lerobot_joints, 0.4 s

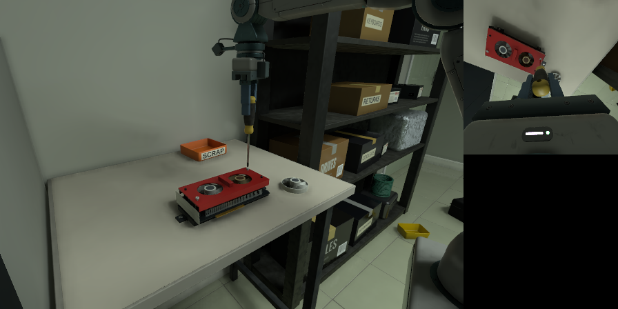R joints -13 21 -12 73 5 87 167, 578 46 224, -1 0 -100, 26 -97 0, 31. Torso joints 341. Base. Camera 229 559 332, 58 -74 -35, -78 -62 0
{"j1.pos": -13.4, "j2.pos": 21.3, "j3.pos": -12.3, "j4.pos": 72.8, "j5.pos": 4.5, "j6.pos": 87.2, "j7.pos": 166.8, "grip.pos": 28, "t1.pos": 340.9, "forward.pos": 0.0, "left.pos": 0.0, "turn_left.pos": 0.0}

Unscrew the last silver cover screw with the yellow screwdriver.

{"j1.pos": -18.6, "j2.pos": 21.9, "j3.pos": -20.1, "j4.pos": 72.5, "j5.pos": 7.6, "j6.pos": 87.7, "j7.pos": 172.6, "grip.pos": 0, "t1.pos": 340.4, "forward.pos": -0.1, "left.pos": 0.0, "turn_left.pos": 0.0}
